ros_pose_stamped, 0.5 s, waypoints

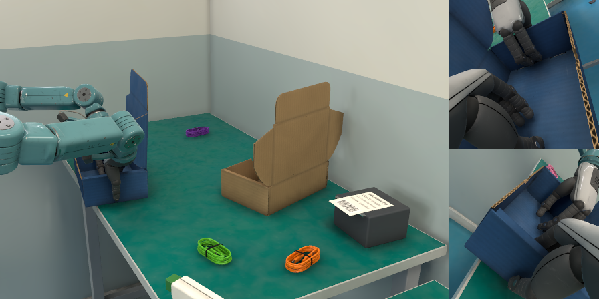R 586 95 822, 0 -1 -100, -8 100 -1, 4, tips 17 38 122, 20 57 123, 5 58 122. L 572 244 819, -10 -14 -99, -57 82 -6, 26, tips 15 -26 124, 21 -67 126, 4 -68 125. Base. Camera 536 -1090 1374, 25 90 -35, 96 -27 0
right_pose: {position: {x: 0.5857, y: 0.0948, z: 0.8221}, orientation: {x: 0.042, y: -0.999, z: 0.005, w: 0.002}}
right_gripper: {position: 0.0042}
right_thumb: {thumb_x: 0.0165, thumb_y: 0.0379, thumb_z: 0.1221}
right_index: {index_x: 0.0204, index_y: 0.0565, index_z: 0.1226}
right_middle: {middle_x: 0.0046, middle_y: 0.0577, middle_z: 0.1218}
left_pose: {position: {x: 0.5717, y: 0.2440, z: 0.8187}, orientation: {x: 0.294, y: -0.952, z: 0.054, w: 0.067}}
left_gripper: {position: 0.0264}
left_thumb: {thumb_x: 0.0149, thumb_y: -0.0261, thumb_z: 0.1239}
left_index: {index_x: 0.0211, index_y: -0.0674, index_z: 0.1255}
left_middle: {middle_x: 0.0036, middle_y: -0.0677, middle_z: 0.1251}
base: {forward: 0.0000, left: 0.0000, turn_left: 0.000}

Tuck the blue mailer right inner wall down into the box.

right_pose: {position: {x: 0.5852, y: 0.0990, z: 0.8278}, orientation: {x: 0.043, y: -0.993, z: -0.112, w: 0.008}}
right_gripper: {position: 0.0000}
right_thumb: {thumb_x: 0.0186, thumb_y: 0.0678, thumb_z: 0.1082}
right_index: {index_x: 0.0204, index_y: 0.0424, index_z: 0.1176}
right_middle: {middle_x: 0.0046, middle_y: 0.0506, middle_z: 0.1198}
left_pose: {position: {x: 0.5680, y: 0.2417, z: 0.8059}, orientation: {x: 0.296, y: -0.951, z: 0.060, w: 0.072}}
left_gripper: {position: 0.0256}
left_thumb: {thumb_x: 0.0198, thumb_y: -0.0271, thumb_z: 0.1249}
left_index: {index_x: 0.0211, index_y: -0.0675, index_z: 0.1255}
left_middle: {middle_x: 0.0045, middle_y: -0.0673, middle_z: 0.1255}
base: {forward: -0.0002, left: 0.0001, turn_left: 0.000}
